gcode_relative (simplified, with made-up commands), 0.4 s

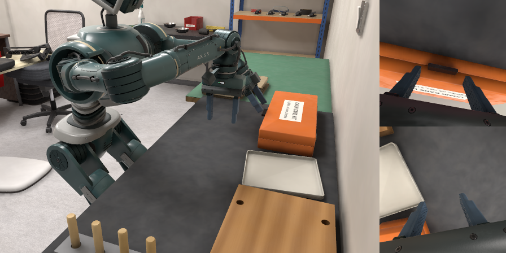R 456 -133 131, 1 -1 -100, -100 0 -1, 60. L 524 166 71, 61 0 -80, 0 100 0, 78. Base. Camera 665 -967 494, -31 85 -42, 94 35 1

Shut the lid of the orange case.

T2 G91 G1 X-27.7 Y0.5 Z66.3
